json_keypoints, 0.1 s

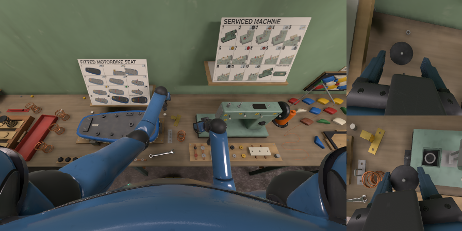R 468 -169 154, 49 13 -86, 26 -97 0, 54. L 718 71 105, 50 0 -87, 0 -100 0, 76. Base. Head 0 58. Camera 99 0 858, 53 0 -85, 0 -100 0
{"right": {"points": [410.2, -183.9, 257.8, 458.9, -132.8, 154.0, 477.9, -204.5, 154.1]}, "left": {"points": [658.0, 71.3, 209.0, 718.2, 23.1, 105.2, 717.8, 119.3, 104.9]}, "base": [0.0, 0.0, 0.000], "head": [0.001, 1.012]}

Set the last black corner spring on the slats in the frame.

{"right": {"points": [410.3, -183.8, 257.9, 460.3, -137.4, 154.1, 476.8, -199.5, 154.2]}, "left": {"points": [667.1, 76.3, 191.6, 727.3, 28.1, 87.8, 727.0, 124.3, 87.5]}, "base": [0.0, -0.1, 0.000]}
